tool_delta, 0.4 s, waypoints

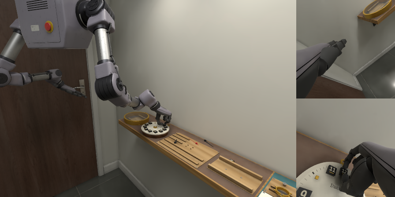R 102 437 928, 6 100 -3, 95 -5 32, 5, tips 15 31 108, 22 58 110, 5 45 62, -12 43 56, -28 40 51. L -565 358 1157, 0 100 0, -83 1 -55, 29, tips 56 -104 75, 30 -143 96, 5 -153 102, -20 -145 97, -44 -123 85. Base. Camera 466, 0 28 96, 100 0 0

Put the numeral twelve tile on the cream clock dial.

R500500500500500500501t500499500i500501500m500500500r500500500l500499501 L500500500500500500499t500500500i500500500m500500500r500500500l500500500
